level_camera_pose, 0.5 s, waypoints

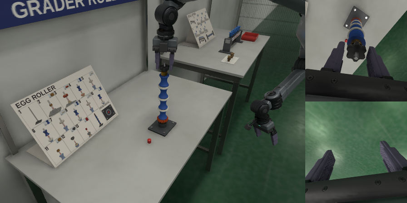R 624 810 881, 40 91 -7, -38 24 89, 94. L 51 377 855, 0 100 0, 98 0 -21, 47. Base. Camera 1450, 0 55 84, 100 0 0
R656703470540591493462524589094 L513594464500600500598500479047 B500500500

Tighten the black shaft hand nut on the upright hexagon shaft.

L513594464500600500566500575047
